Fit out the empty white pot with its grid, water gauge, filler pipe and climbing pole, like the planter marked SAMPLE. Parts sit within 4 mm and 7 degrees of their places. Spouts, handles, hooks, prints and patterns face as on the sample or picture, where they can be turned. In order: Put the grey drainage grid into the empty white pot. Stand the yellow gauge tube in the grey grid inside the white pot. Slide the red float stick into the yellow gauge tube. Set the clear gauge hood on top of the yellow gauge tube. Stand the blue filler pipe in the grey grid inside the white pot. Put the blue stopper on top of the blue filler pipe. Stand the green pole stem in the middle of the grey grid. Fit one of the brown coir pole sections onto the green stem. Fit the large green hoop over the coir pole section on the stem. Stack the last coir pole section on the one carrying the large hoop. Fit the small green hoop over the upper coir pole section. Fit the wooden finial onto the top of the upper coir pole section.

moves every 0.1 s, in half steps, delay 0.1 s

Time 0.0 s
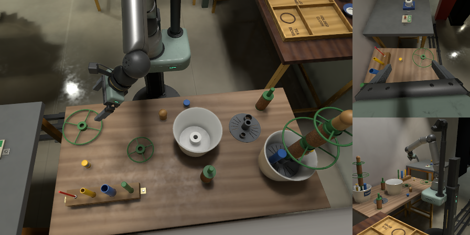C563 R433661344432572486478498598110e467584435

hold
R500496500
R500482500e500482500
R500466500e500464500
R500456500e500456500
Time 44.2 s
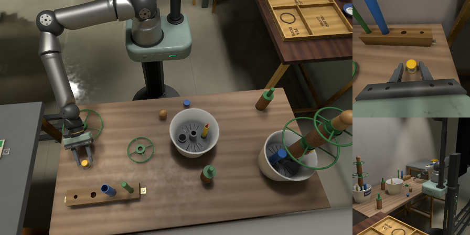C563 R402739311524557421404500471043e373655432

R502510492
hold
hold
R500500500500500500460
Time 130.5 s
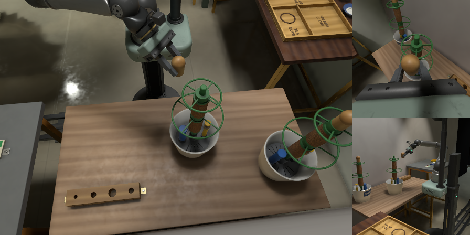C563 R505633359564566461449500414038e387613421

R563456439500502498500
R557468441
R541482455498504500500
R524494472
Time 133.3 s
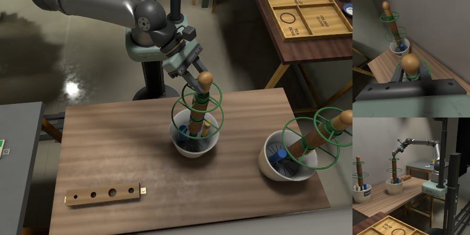C563 R522631342565564459446500416038e403605406

R500528498
R500500498502500502500
hold
hold
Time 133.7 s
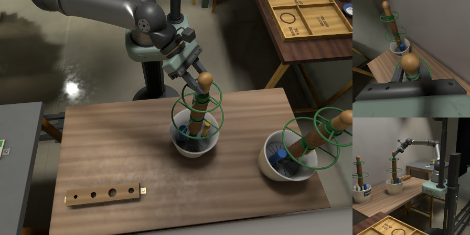C563 R522632342565564459446500416037e403605406

hold
hold
hold
R500500502502500502515
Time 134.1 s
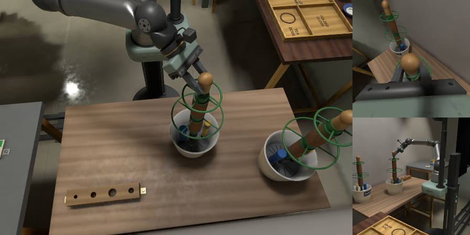C563 R522632342564565459446500416037e403605406

hold
hold
hold
R500498500498500498500
R500494498496502496500
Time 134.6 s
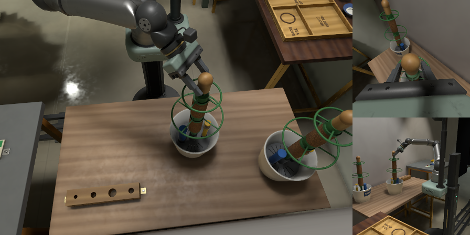C563 R522632342564566460446500416052e404605405

R502488496492506490500
R504480496484508484500
R502476496480510478500
R502472496480510476500
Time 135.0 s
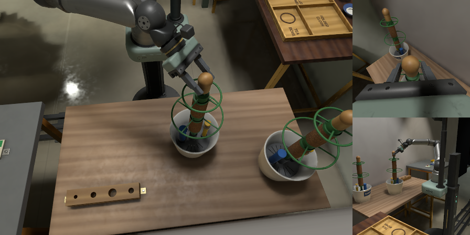C563 R522629342567558453443499418052e402603409

R502472494480510476500e495468540
R502474496480510476500e496480528
R504474498480510478500e484524496
R504472498480510478500e473574460
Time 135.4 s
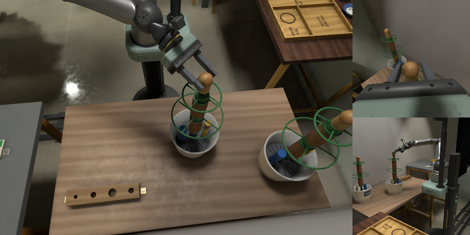C563 R523623341571536440436498423052e400597417

R502470496480510476500e471602442
R500470496480510476500e481606438
R500474496482510478500e493592446
R500480498486508482500e501566462
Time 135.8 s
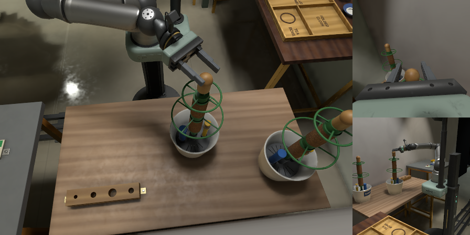C563 R523617340571514431431498428052e395616406

R500488500490504490500e502540478
R500494500496502496500
hold
hold
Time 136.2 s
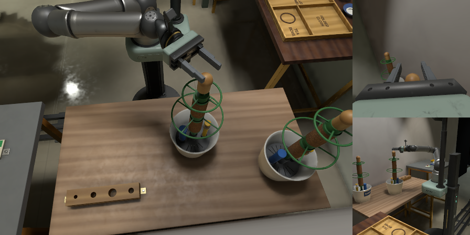C563 R523614340569503428428500431052e395626401

R500500498500500500460
R500500498500500500460
R500500500500500500462
hold
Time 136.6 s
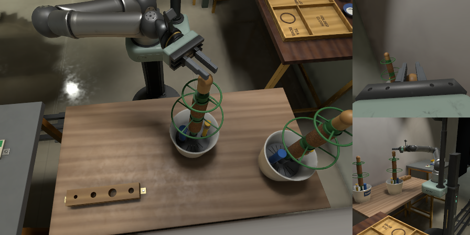C563 R524613340569503428428500431012e395626401

R500504500
R500510500
R500516500
R500520500
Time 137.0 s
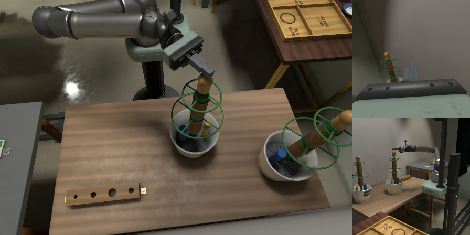C563 R524614340569503428428500431000e395627400

R500522500
R502524500
R502534498502500502500
R502542496
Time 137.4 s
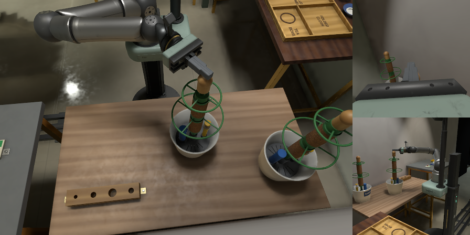C563 R523617340569501428428499431000e395631399

R504548496
R506556494506500502500
R506564492
R500482496498500500510
